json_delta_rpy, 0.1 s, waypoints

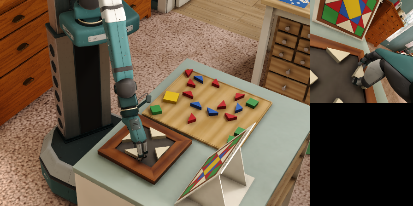R 691 -120 43, 2 0 -100, 98 -21 2, 41, tips 15 19 125, 24 74 125, 6 76 126. Base. Camera 1789 -756 1352, -64 41 -65, 51 86 4

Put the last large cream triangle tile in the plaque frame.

{"arm": {"position": {"x": 1.0, "y": -1.9, "z": -3.6}, "rotation": {"roll": 0.2, "pitch": 0.0, "yaw": 0.2}, "thumb": {"thumb_x": 0.5, "thumb_y": 0.6, "thumb_z": 0.0}, "index": {"index_x": -0.2, "index_y": 0.4, "index_z": 0.0}, "middle": {"middle_x": 0.4, "middle_y": -2.1, "middle_z": -0.4}}, "base": {"forward": 0.3, "left": 0.0, "turn_left": 0.1}}
